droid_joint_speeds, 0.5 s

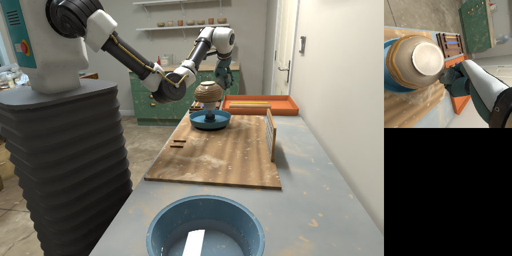R joints 33 24 95 37 -98 -59, 545 -354 187, 19 -33 -92, 52 83 -19, 0, tips 16 47 120, 23 59 125, 4 56 124, -12 52 121, -27 55 109. Torso joints 449. Base. Camera -406 -890 412, 73 58 -36, 60 -80 -5

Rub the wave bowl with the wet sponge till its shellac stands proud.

[-0.13, 0.10, 0.15, 0.04, 0.08, 0.13, 1.00, 0.000, 0.000, 0.000, 0.000, 0.000, 0.000, 0.000, 0.000, 0.000, 0.000, 0.000, 0.000, 0.000, 0.000, 0.000, 0.000, 0.000, 0.000, 0.000]
